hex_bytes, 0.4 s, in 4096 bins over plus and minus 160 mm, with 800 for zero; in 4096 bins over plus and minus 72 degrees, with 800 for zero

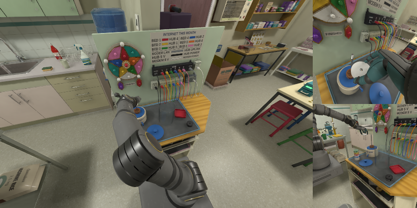R -153 491 514, -38 85 37, 70 0 71, 35, tips 12 7 105, 13 71 105, 6 38 52. Base. Head -18 44. Camera 766, 0 69 72, 100 0 0

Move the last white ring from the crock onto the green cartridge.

4425E090B7CB800865C2B800800800800800800800800800800800800800800
